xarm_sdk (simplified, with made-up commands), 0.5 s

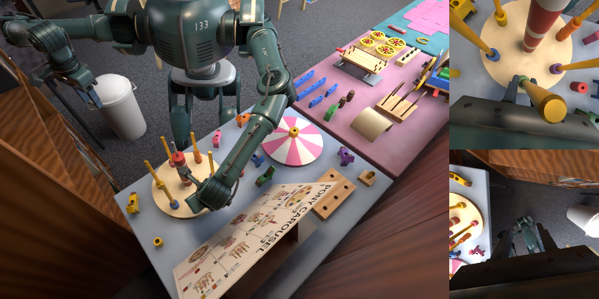R 320 -278 249, 0 0 -100, -42 -91 0, 49. L 545 86 83, -32 -29 -90, -68 73 0, 23. Base. Camera 813 202 750, -55 -7 -83, -8 100 -3
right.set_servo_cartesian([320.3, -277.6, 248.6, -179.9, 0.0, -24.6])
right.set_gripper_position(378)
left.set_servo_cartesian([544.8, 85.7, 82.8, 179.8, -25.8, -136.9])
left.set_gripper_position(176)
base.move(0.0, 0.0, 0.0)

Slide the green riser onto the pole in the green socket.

right.set_servo_cartesian([320.5, -277.3, 248.6, -180.0, 0.0, -24.6])
left.set_servo_cartesian([544.8, 85.7, 80.7, 179.9, -25.8, -136.9])
left.set_gripper_position(268)
base.move(-0.2, 0.0, 0.0)
